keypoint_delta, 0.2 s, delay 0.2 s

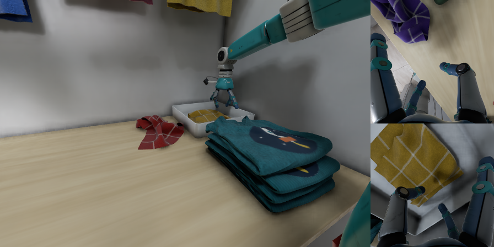R 182 159 638, 0 100 0, 92 0 39, 41, tips 0 -28 123, 96 0 108, 0 27 123, -96 0 108. L -460 64 -14, 0 100 0, -65 0 76, 43, tips 0 29 123, 96 0 108, 0 -28 124, -95 0 110. Base. Head -40 22. Camera 1034, 0 37 93, 100 0 0

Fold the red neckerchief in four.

R480446488495500497503500501t500500500i500500500m500501500r501500501 L500500500497500503503500496t500500500i500500501m500500500r499500499
